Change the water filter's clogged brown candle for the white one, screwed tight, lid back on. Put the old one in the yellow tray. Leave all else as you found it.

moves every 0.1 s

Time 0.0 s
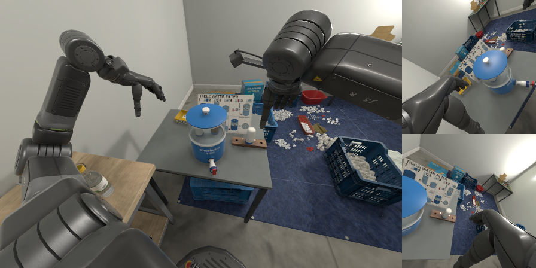C544 R546564334500600500556500583096t515488623i521606624m504606625r487607622l472604602e588535260 L448563356500600500444500417096t515512623i521394624m504394625r487393622l472396602e387567304 E535537

R500499498 L500499498
R500495498e497491499 L500495498
R500487498501500500500e496478494 L500487498e501494501
R500476497e494465491 L500478497501500500500e502485501
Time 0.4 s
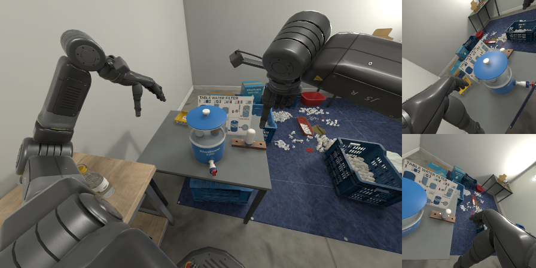C543 R547564335500600500556500583096t515488623i521606624m504606625r487607622l472604602e589534260 L449562357500600500444500417096t515512623i521394624m504394625r487393622l472396602e388568305 E535537

R500471497e492460490 L500472497e501478500
R500469498e491459491 L500469498e499471498
R501472499e491463492 L500471499e498470497
R501476500e492467494 L501475500e498474497
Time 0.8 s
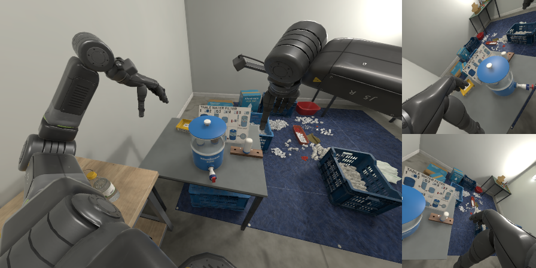C541 R550563340500600500556500583096t515488623i521606624m504606625r487607622l472604602e589529260 L452563362500600500444500417096t515512623i521394624m504394625r487393622l472396602e391568310 E535537

R501482500e493471495 L501481500e500481498
R501491500e495479497 L502489500e503491500
R501498499499500500500e497490499 L502496500e503500501
R501500499 L501499500500500500500
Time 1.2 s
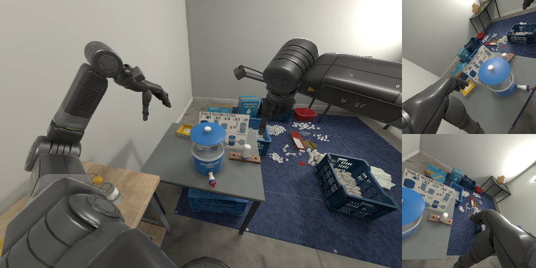C540 R552567343500600500556500583096t515488623i521606624m504606625r487607622l472604602e590527261 L454566365500600500444500417096t515512623i521394624m504394625r487393622l472396602e393570312 E535537

hold
hold
hold
B501500501
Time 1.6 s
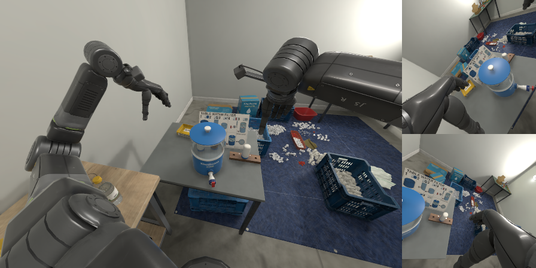C540 R552567342500600499556501583096t515488623i521606624m504606625r487607622l472604602e589527261 L454566364500600500444500417096t515512623i521394624m504394625r487393622l472396602e393570312 E535537

B505501508
B513503520
B523506533
B531509545
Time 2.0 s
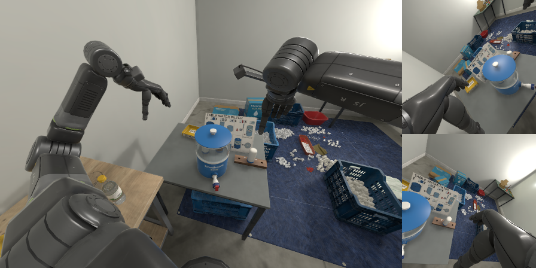C540 R552566343500600500556500583096t515488623i521606624m504606625r487607622l472604602e589527259 L454565365500600501444501417096t515512623i521394624m504394625r487393622l472396602e395570314 E535537

B538511556
B544513564
B547515570
B550516575
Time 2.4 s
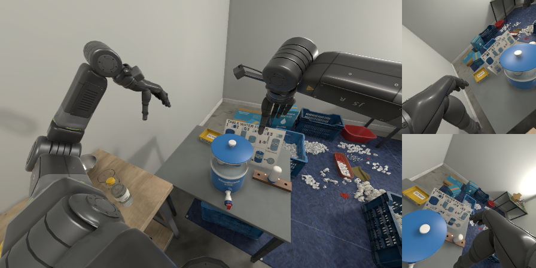C540 R552567343500600499556500583096t515488623i521606624m504606625r487607622l472604602e589527256 L454565365500600500444500417096t515512623i521394624m504394625r487393622l472396602e395570313 E535537

B551516577
B550516575
B549515573
B545513566
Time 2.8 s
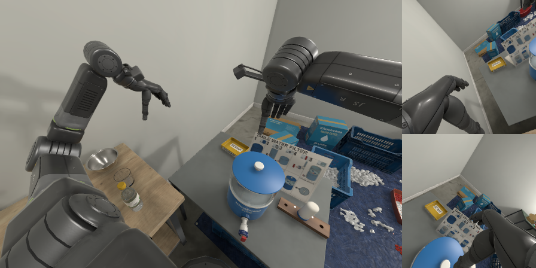C540 R552567343500600499556501583096t515488623i521606624m504606625r487607622l472604602e589527261 L454566364500600500444500417096t515512623i521394624m504394625r487393622l472396602e393570312 E535537

B540512559
B533510550
R500498497501500500500 L500498497 B525507538
B517505526
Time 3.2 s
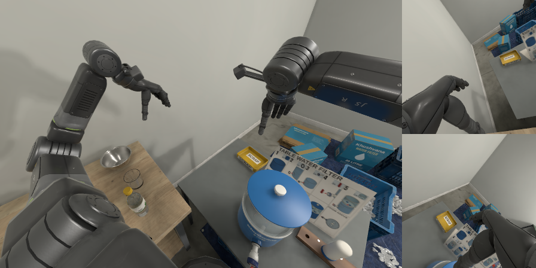C540 R552567342500600499556501583096t515488623i521606624m504606625r487607622l472604602e589527260 L454566364500600500444500417096t515512623i521394624m504394625r487393622l472396602e393570311 E535537

B508502512
hold
hold
hold
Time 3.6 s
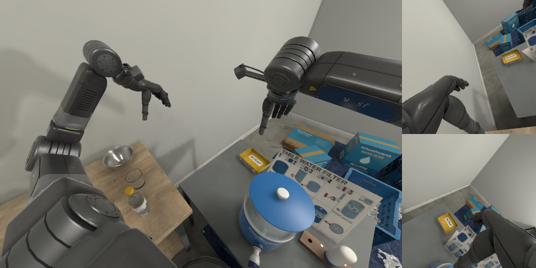C540 R552567342500600500556500583096t515488623i521606624m504606625r487607622l472604602e590527260 L454565364500600500444500417096t515512623i521394624m504394625r487393622l472396602e393570312 E535537

hold
hold
hold
hold
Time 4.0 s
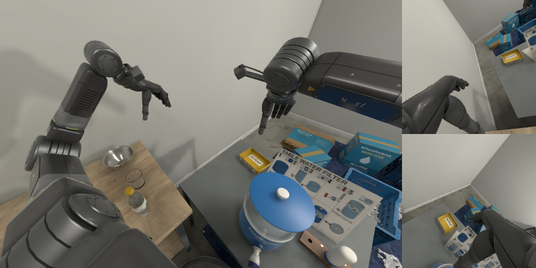C540 R552567343500600500556500583096t515488623i521606624m504606625r487607622l472604602e589527261 L454566364500600500444500417096t515512623i521394624m504394625r487393622l472396602e393569312 E535537

hold
E496501
E477505
E446512
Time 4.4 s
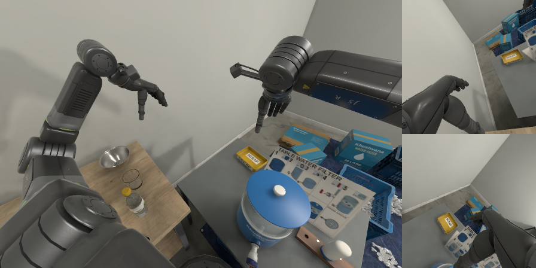C541 R547567345500600500552500585096t515488623i521606624m504606625r487607622l472604602e588527265 L448565362500600500448500415096t515512623i521394624m504394625r487393622l472396602e390569307 E532538

E412520
E390525
E385526
E400523
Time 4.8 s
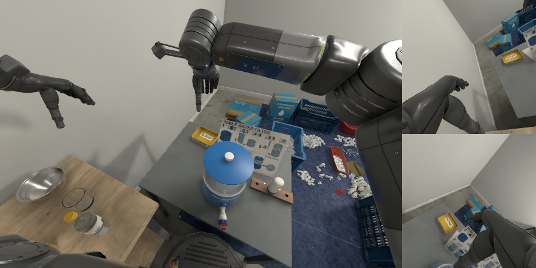C547 R492564355500600500511500599096t515488623i521606624m504606625r487607622l472604602e563525300 L395563328500600500489500401096t515512623i521394624m504394625r487393622l472396602e366567253 E506543

E431516
hold
hold
hold
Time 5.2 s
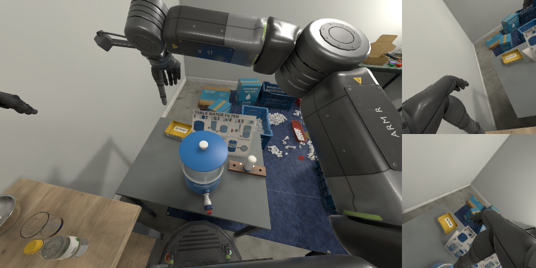C549 R470563352500600500493500600096t515488623i521606624m504606625r487607622l472604602e549524311 L379562309500600500507500400096t515512623i521394624m504394625r487393622l472396602e364566230 E496546

hold
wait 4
Li501500500r500513502l500503502
Li502500500m501500500r501546492l502524507
Lm502500500r502561468l506556494
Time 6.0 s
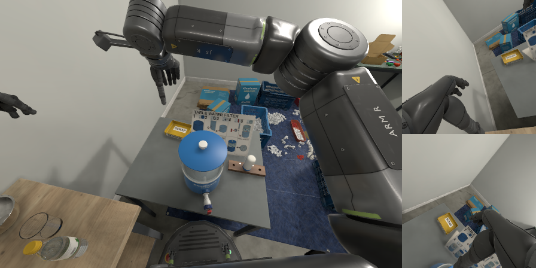C549 R469563352500600500493500600096t515488623i521606624m504606625r487607622l472604602e549524311 L379562308500600500507500400096t515512623i522395624m504394625r488410623l472402606e364566229 E496546

Li502500500r502551450l507561465
Lr501521456l504539454
Lr501505475l502511464
Ll500500487
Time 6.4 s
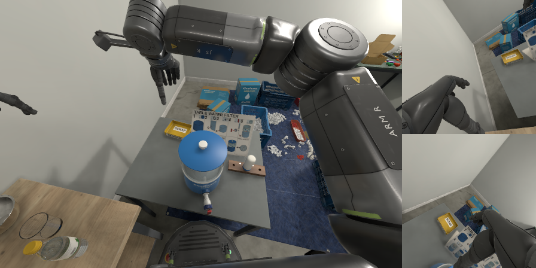C549 R469563352500600500493500600096t515488623i521606624m504606625r487607622l472604602e549524311 L379562308500600500507500400096t515512623i524395624m506394625r490460569l478462563e364566229 E496546

Lr501500496
Lr500500498l501500498
Ri501500500r500487501l500497502 Lr500500498
Ri502500500m501500500r500460494l502476507
Rm502500500r502439468l506444494
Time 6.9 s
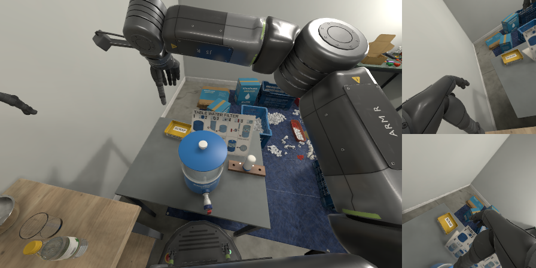C549 R469563352500600500493500600096t515488623i522605624m504606625r487599622l472603603e549524311 L379562308500600500507500400096t515512623i524395624m506394625r490460566l479462561e364566229 E496546

Ri502500500m502500500r503448451l507439465 Ll500499499
Rr502474452l505461454
Rr501495473l502489464
Rl500500487
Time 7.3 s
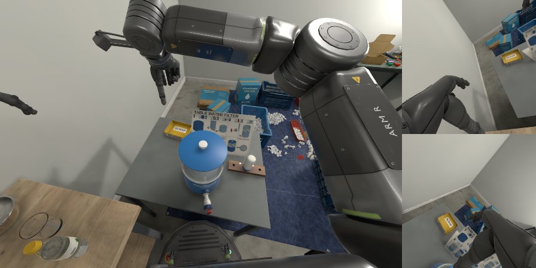C549 R469563352500600500493500600096t515488623i524605624m506606625r490540572l479538569e549524311 L379562308500600500507500400096t515512623i524395624m506394625r490460566l479461560e364566229 E496546

Rr500500498l501500497
Rr500500499l501500498
Le502509507
Le503513512
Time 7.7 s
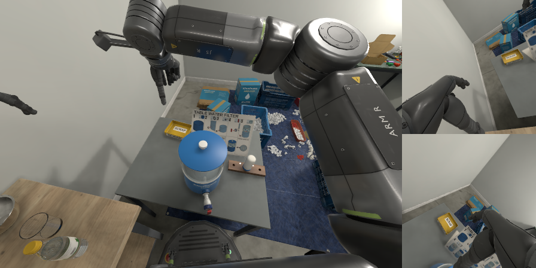C549 R469563352500600500493500600096t515488623i524605624m506606625r490540566l479538561e549524311 L379562308500600500507500400096t515512623i524395624m506394625r490460566l479461560e364567230 E496546

R502500499t500503501i500494501m500497500l500501498 L503499500t500497501i500506501m500503500
R507501498500502500500t500509501i500488501m500491500l500501499 L508500500500501500500t500491501i500512501m500509500
R514501496500504500500t500512501i500486501m500488500 L516501501500503500500t500488501i500514501m500512500e498492494
R525503493500508500500t500511500i500488500m500488500 L530503503500507500500t500489500i500512500m500512500e497484491
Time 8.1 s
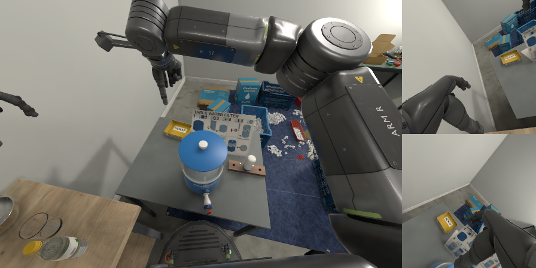C549 R471564351500600500495500600085t515496624i524594626m506598625r490540566l479539560e551524311 L381562308500600500506500400085t515504624i524406626m506402625r490460566l479461560e364568231 E496546

R534506490500511500500t500511500i500489500m500488500 L541505504500509501500t500489500i500511500m500512500
R537507490500512500500t500513500i500489500m500488500 L547506505500510500500t500487500i500511500m500512500e497481497
R536508490500511500500t500512500i500496500m500488500 L546507505500509500500t500486500i500510500m500512500e499487507
R536507490500511500500t500505500i500495500m500495500 L547507506500510499500t500489500i500505500m501510500e502502522
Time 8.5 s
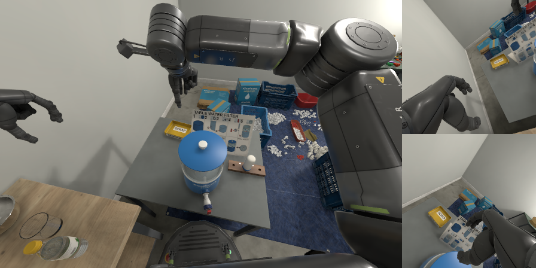C549 R484567348500600500510500600057t515510624i524581626m506583625r490540566l479539560e561524311 L397566310499600500493500400056t515489624i524420626m506417625r490460566l479461560e363560230 E496546

R540507489500513500500t500504500m500496500 L552507507501511499500t500496500i500503500m501505500
R544508489500514500500t500508499i500494499m500496499r500500499l500500499 L558508508501513499500t500498500m500503500
R546509488499515500500t500501500i500499500m500498500r501500500l500500499 L560508507500513500500t500494499i500506499m500504499r500500499l500500499
R546509488499515500500t500506500i500497500m500496500r500500499e530498492 L560508507500513501500t499500500i500501500m500501500r500499500l500501500
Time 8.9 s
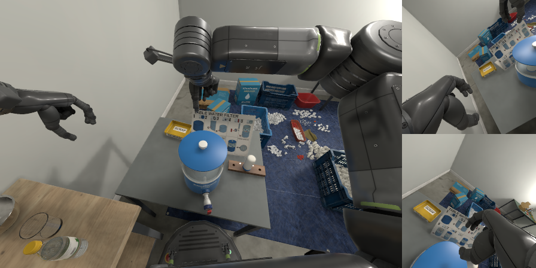C549 R500570344499600501528500596046t515517624i524577625m506578625r490540565l479539559e573525310 L419569313500600500477500403045t515483624i524423625m506423625r490460566l479461560e367568248 E496546

R546509487499515499500t500498500i500502500m500501500r500500501l500500501e527492489 L560509507500512500500t499500500r500500501l500501500
R545508487500515499500l500500501e528488486 L559509506500512500500t500502500r500500501l501500500
R545508487500515500500t500497500e528486484 L559509506500513500500l500499500e523503542
R546509487500515500500e529491484 L559509506500513500500e525500540
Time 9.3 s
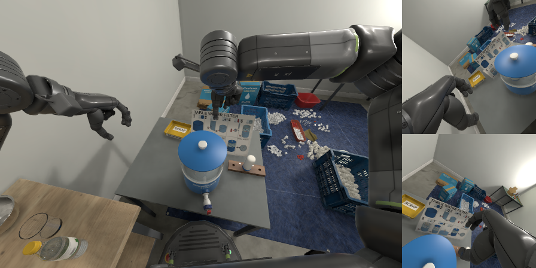C549 R515574340500600500545500589048t515516624i524579625m506579625r490540566l478539560e584521304 L438573316499600500463500407045t515483624i524423626m507423625r490460566l479461560e376573268 E496546

R546509487500514500500e528492482 L559509506500513499500
R545509487499514500500e527492481 L559509506500513499500
R545509488500515500500 L560509507500513500500
R545508488500515499500 L559509507501512500500
